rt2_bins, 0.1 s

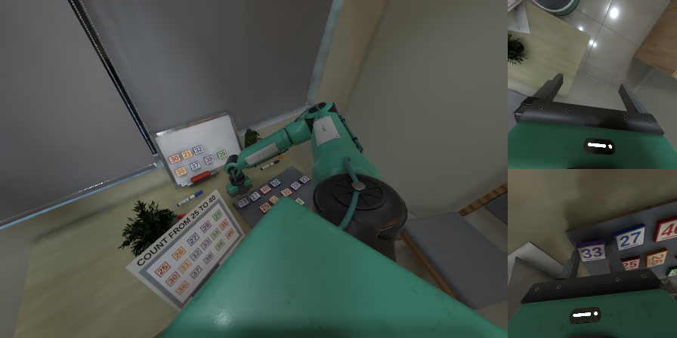R 441 -383 792, -25 8 -97, -30 -95 0, 51. L 504 497 1304, 0 0 -100, 0 100 0, 110. Base. Head -50 45. Camera 107 -62 1484, 45 -54 -71, -77 -64 0

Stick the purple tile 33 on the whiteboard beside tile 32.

0 136 126 143 126 122 128 158 128 128 128 128 128 128 0 128 128 128 128 128
